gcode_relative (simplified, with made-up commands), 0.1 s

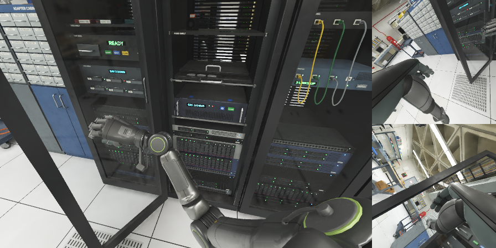R 734 -41 952, 78 43 -45, 11 62 78, 28, tips 18 33 148, 25 78 149, 5 79 149, -15 79 145, -33 82 130. L 443 407 1182, 0 0 -100, -100 0 0, 114, tips 18 13 147, 25 -124 148, 5 -124 149, -15 -125 145, -33 -123 122. Camera 130 -46 1331, 72 -45 -53, -53 -85 0

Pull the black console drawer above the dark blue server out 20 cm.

T1 G91 G1 X-0.3 Y-22.8 Z5.9 A0.3 B-0.8 C-4.0 S28.0
